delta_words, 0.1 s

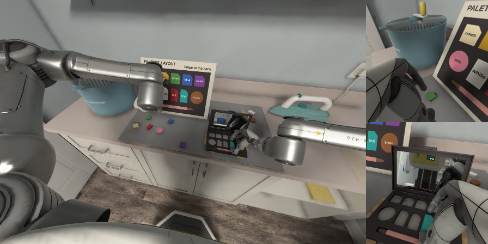R 232 504 324, -49 87 12, 25 1 97, 24, tips 15 23 122, 17 78 124, 7 48 75, -11 44 67. L -148 398 459, 21 88 42, 90 0 -44, 23, tips 15 -23 122, 17 -78 124, 7 -47 80, -11 -43 71. Base. Head 11 47. Camera 526, 0 73 68, 100 0 0

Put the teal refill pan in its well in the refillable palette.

R right 1 ccw 1 open 4t499496500i500501500m500500505r500499504 L right 0 open 1t500501500i500500500m500500500r500500500 B500500500
